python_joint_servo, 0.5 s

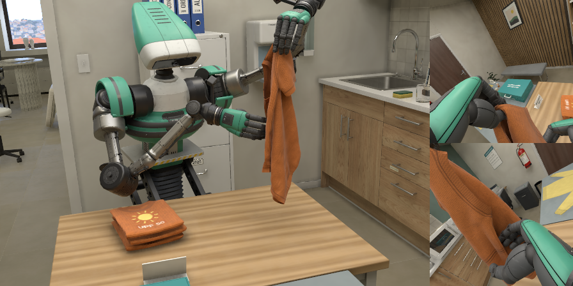R joints 50 15 -45 122 -164 62 -71, 495 130 312, 20 94 -26, 98 -21 0, 44, tips 15 17 124, 21 76 125, 4 76 125, -13 77 122, -28 79 109. L joints 120 36 -64 58 122 -83 -17, 559 127 534, 1 -42 -91, -52 78 -36, 0, tips 13 -39 125, 21 -50 125, 3 -48 125, -12 -47 122, -28 -49 110. Torso joints 228. Base. Camera 1564 -676 641, -83 48 -28, 51 86 -4
right.servo_j([0.865, 0.258, -0.787, 2.131, -2.861, 1.082, -1.244])
right.gripper.move(0.044)
right.move_thumb(0.015, 0.017, 0.124)
right.move_index(0.021, 0.076, 0.125)
right.move_middle(0.004, 0.076, 0.125)
right.move_ring(-0.013, 0.077, 0.122)
right.move_little(-0.028, 0.079, 0.109)
left.servo_j([2.098, 0.621, -1.112, 1.005, 2.124, -1.455, -0.301])
left.gripper.move(0.000)
left.move_thumb(0.013, -0.039, 0.125)
left.move_index(0.021, -0.050, 0.125)
left.move_middle(0.003, -0.048, 0.125)
left.move_ring(-0.012, -0.047, 0.122)
left.move_little(-0.028, -0.049, 0.110)
torso.move(0.228)
base.move(0.000, 0.000, 0.000)

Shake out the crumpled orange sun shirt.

right.servo_j([0.865, 0.259, -0.787, 2.131, -2.860, 1.081, -1.244])
right.move_thumb(0.015, 0.018, 0.124)
right.move_index(0.021, 0.077, 0.125)
right.move_ring(-0.013, 0.076, 0.122)
left.servo_j([2.098, 0.621, -1.112, 1.004, 2.124, -1.456, -0.301])
left.move_thumb(0.019, -0.074, 0.106)
left.move_index(0.019, -0.029, 0.116)
left.move_middle(0.005, -0.037, 0.120)
left.move_ring(-0.012, -0.048, 0.122)
